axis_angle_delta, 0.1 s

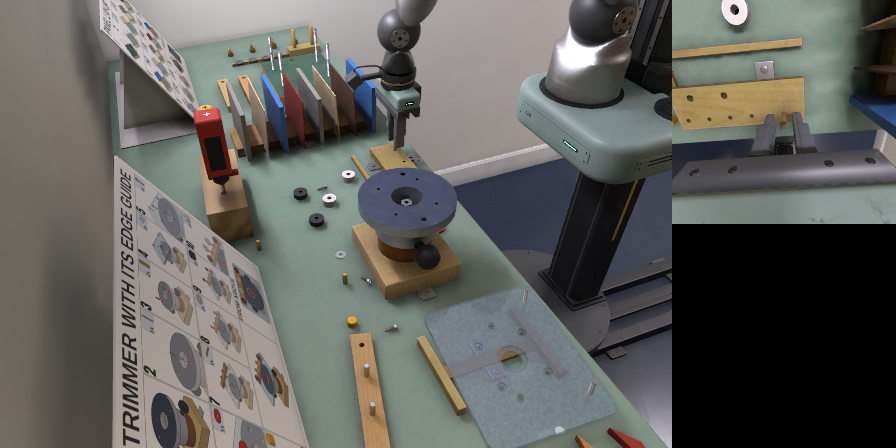R 433 -56 44, 0 0 -100, 0 -100 0, 20. Base. Camera 837 805 641, -22 -72 -66, -94 33 -5

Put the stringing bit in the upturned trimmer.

position: 0.0 0.0 0.0; gripper: 0.0
base: 0.0 0.0 0.0
